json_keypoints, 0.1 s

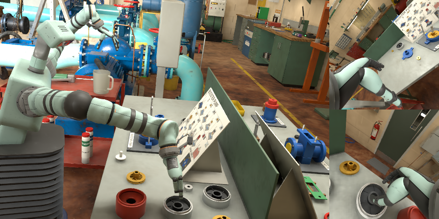R 558 -648 85, 26 -7 -96, -26 -97 0, 27, tips 12 12 105, 13 67 105, 5 36 62. L 447 272 357, 0 0 -100, -98 17 0, 81, tips 13 10 103, 18 -89 104, 3 -90 105. Base. Camera 192 -1436 690, 32 88 -36, 95 -30 10
{"right": {"points": [526.5, -639.1, 200.2, 563.9, -624.9, 84.6, 551.9, -670.2, 84.7], "thumb": [12.4, 12.0, 104.7], "index": [12.7, 66.6, 105.4], "middle": [5.1, 36.4, 62.3]}, "left": {"points": [446.6, 272.1, 477.2, 397.1, 280.7, 357.1, 496.2, 263.3, 357.2], "thumb": [12.7, 10.3, 103.3], "index": [17.8, -89.0, 104.3], "middle": [3.4, -89.5, 105.3]}, "base": [0.0, 0.0, 0.000]}

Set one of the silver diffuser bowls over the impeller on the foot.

{"right": {"points": [526.3, -638.7, 193.6, 564.1, -624.7, 78.2, 552.2, -670.1, 78.3], "thumb": [12.5, 12.3, 104.7], "index": [12.8, 66.2, 105.4], "middle": [5.0, 36.4, 62.4]}, "left": {"points": [446.2, 272.4, 477.2, 396.8, 280.9, 357.2, 495.9, 263.5, 357.3]}}
